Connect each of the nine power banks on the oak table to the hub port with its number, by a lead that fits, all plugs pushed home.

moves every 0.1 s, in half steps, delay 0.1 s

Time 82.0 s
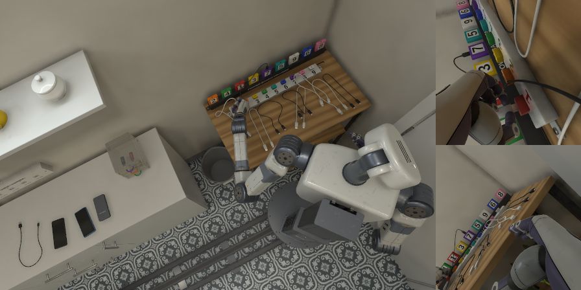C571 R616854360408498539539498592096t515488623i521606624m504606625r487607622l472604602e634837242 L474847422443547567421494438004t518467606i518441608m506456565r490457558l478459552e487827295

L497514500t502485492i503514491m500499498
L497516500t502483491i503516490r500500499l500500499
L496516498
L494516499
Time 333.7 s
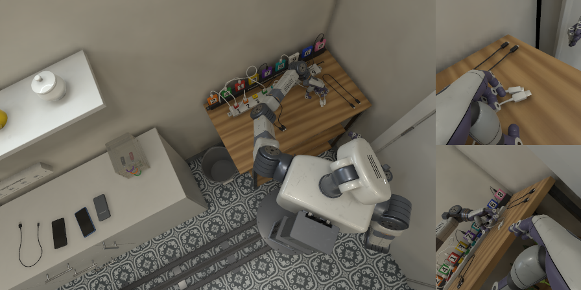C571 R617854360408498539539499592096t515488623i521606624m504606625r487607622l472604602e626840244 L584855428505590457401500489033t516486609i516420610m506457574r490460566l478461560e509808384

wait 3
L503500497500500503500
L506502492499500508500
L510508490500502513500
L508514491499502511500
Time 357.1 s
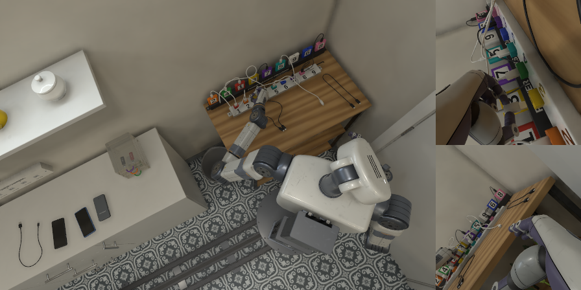C571 R617854360408498539539499592096t515488623i521606624m504606625r487607622l472604602e626840244 L500841436446538575419503441004t517467606i518441608m507455563r490457556l478458551e459827319

L499500498500500500500t500497499i501505498m500500501r500500501l500500501
Lr500501501
L500502500499502498500m500500502r500501502
L498504501495506494500l501501501
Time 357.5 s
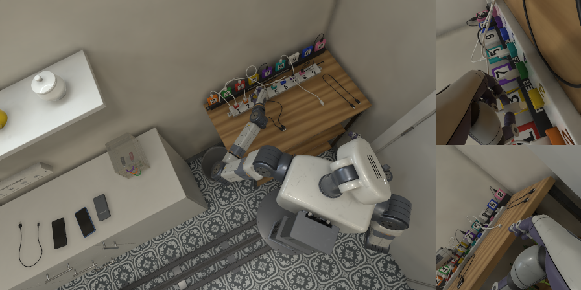C571 R617854360408498539539499592096t515488623i521606624m504606625r487607622l472604602e626840244 L500841436446538576419503441004t517467607i518441608m507455563r490457556l478458551e460828319

L498506501492510491500
L497506500493512488500
L497508500493512488500
L498506501491512489500
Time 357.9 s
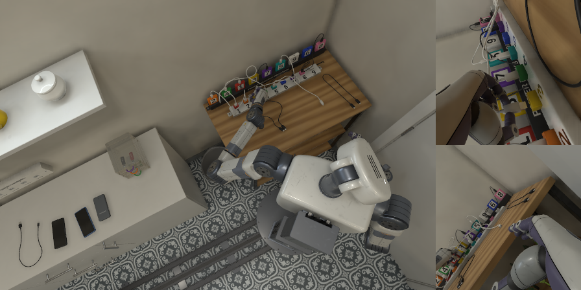C571 R617854360408498539539499592096t515488623i521606624m504606625r487607622l472604602e626840244 L500842436454544577416506446005t517467607i518441608m507455565r490458558l479459552e455824320

L500504500494508492500
L500502500496504495500
hold
hold
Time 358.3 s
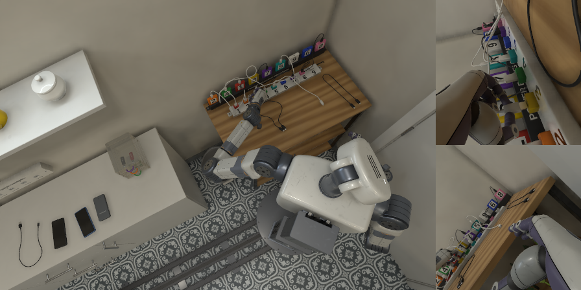C571 R617854360408498539539499592096t515488623i521606624m504606625r487607622l472604602e626840244 L500843436460549577414508450005t517467607i518441608m507455565r490458558l479459552e450819321

hold
L502502499
hold
L503502500
hold
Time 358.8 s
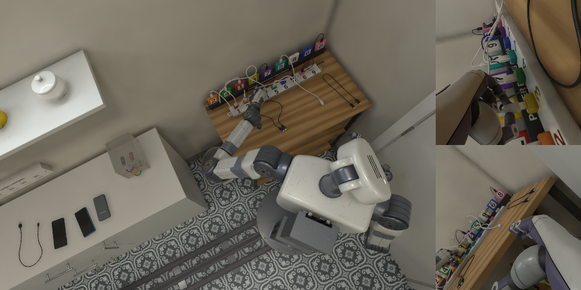C571 R617854360408498539539499592096t515488623i521606624m504606625r487607622l472604602e626840244 L500843436460549577414508450005t517467607i518441608m507455565r490458558l479459552e450819321

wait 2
L500502500
hold
L500502500
hold
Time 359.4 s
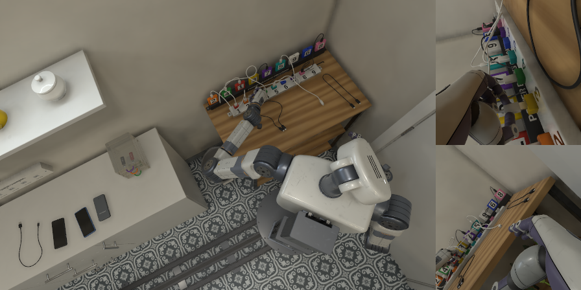C571 R617854360408498539539499592096t515488623i521606624m504606625r487607622l472604602e626840244 L500844436460549577414508450005t517467607i518441608m507455565r490458558l479459552e450819321

hold
L499502498t501495497i501507497
L499504498m500500499r500499499l500499499
L500506500t501494497
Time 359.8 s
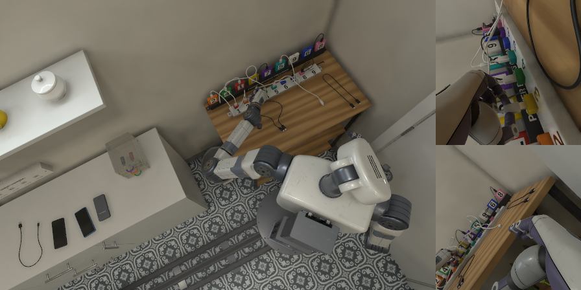C571 R617854360408498539539499592096t515488623i521606624m504606625r487607622l472604602e626840244 L500844436460549577414508450004t517467607i518441608m507455565r490458558l479459552e450819321

L500508500m500500498r500499498
hold
Lt501493497i502509496
L498506501t502492496i502510495
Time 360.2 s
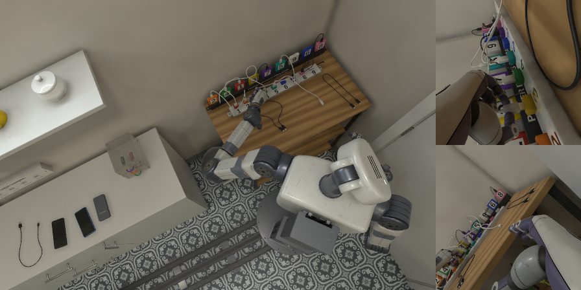C571 R617854360408498539539498592096t515488623i521606624m504606625r487607622l472604602e626840244 L500844436460549578414508450004t517467606i518441608m507455563r490457556l478458551e451820321

Lt502490495i502511494
Lt502489495i502512494
Lt502484492i503516490
Lt503483491i504517489
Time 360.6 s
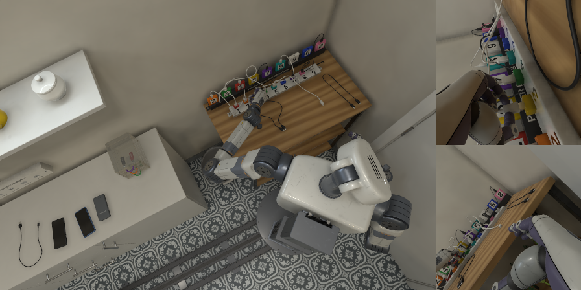C571 R617854360408498539539498592096t515488623i521606624m504606625r487607622l472604602e626840244 L500844436460549578414508450004t517467606i518441608m507455563r490457556l478458551e451820321

L498508501
L497510500
L497514500
L496518501
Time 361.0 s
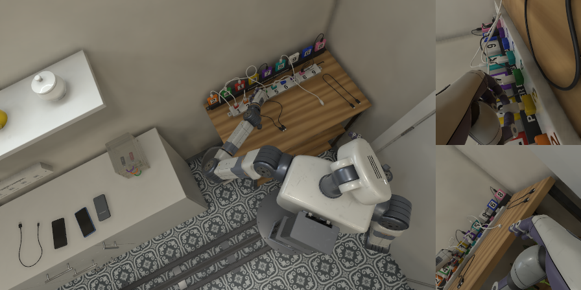C571 R617854360408498539539498592096t515488623i521606624m504606625r487607622l472604602e626840244 L500844436460549578414508450004t516467606i518441608m507455563r490457556l478458551e451820321

L494520499
L494522499
L496520498
hold
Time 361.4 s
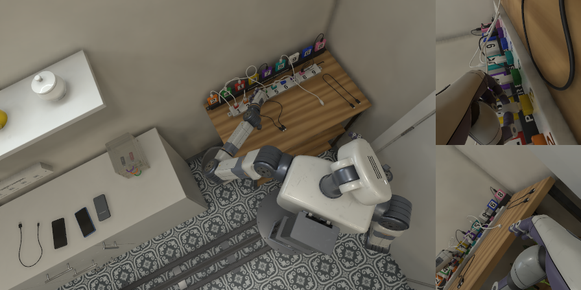C571 R617854360408498539539498592096t515488623i521606624m504606625r487607622l472604602e626840244 L500846436460548578413508451003t516466606i518441608m507455563r490457556l478458551e451820320

hold
hold
L497514500t504486493i503516491m500500501r499500500
L497508500t503493497i501507495m500501505r499500503l501502502
L498504501t503503501i500497498m500501509r500502505l501502507
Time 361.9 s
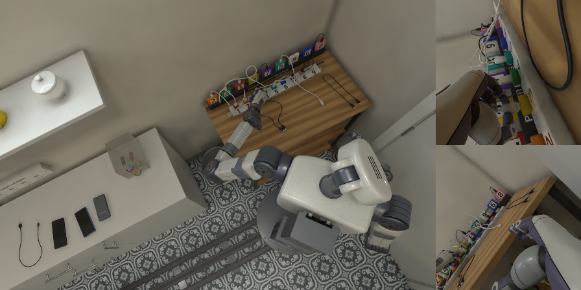C571 R617854360408498539539498592096t515488623i521606624m504606625r487607622l472604602e626840244 L500846436460548578413508451003t515466606i518441608m507455563r490457556l478458551e451821320

L498500501498500501500t502506501i499494499m500499508r500503508l500502505
L500492500499504506500t502507501i499493500m500500506r500502507l500501503
L501482502500506510500r500501507l500500502
L501476502500508513500t500501500i500498500m500501502r500500503
